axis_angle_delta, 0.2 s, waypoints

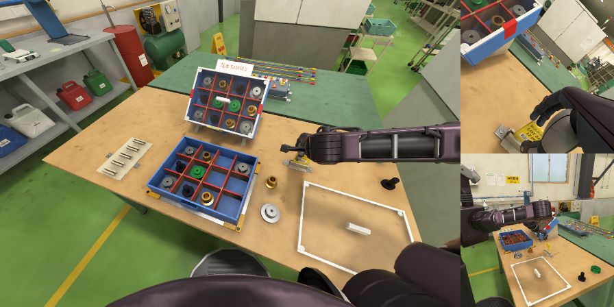R 450 -235 115, 10 -5 -99, 94 -32 12, 28, tips 13 19 105, 20 60 105, 5 60 105, -8 34 55, -18 33 50. Base. Head 0 52. Camera 126 -3 528, 62 0 -79, 0 -100 0

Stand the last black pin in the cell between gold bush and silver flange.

position: -0.5 -5.8 -0.3; rotation: -0.04 0.00 -1.00 6.2; gripper: 2.8; thumb: 0.0 0.0 0.0; index: 0.0 0.0 0.1; middle: 0.0 0.1 0.0; ring: 0.0 0.0 0.0; little: 0.0 0.0 -0.1
base: 0.0 0.0 0.0
head: 0.0 -0.1
